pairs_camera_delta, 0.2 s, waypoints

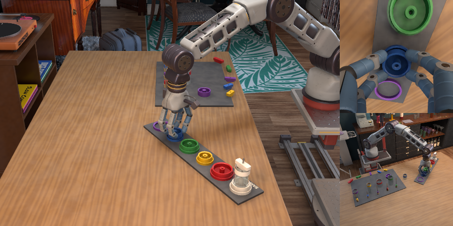R 18 56 1425, -2 87 49, -66 35 -67, 27, tips 19 -21 146, 18 22 146, -18 22 146, -18 -22 146. Base. Camera 772, 1 -88 -48

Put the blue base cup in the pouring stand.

position x=+0 y=+3 z=+2 grip=-15 thumb thumb_x=+0 thumb_y=+11 thumb_z=-3 index index_x=+0 index_y=-14 index_z=-5 middle middle_x=+0 middle_y=-15 middle_z=-5 ring ring_x=+0 ring_y=+16 ring_z=-5 | base forward=+0 left=+0 turn_left=+0.0
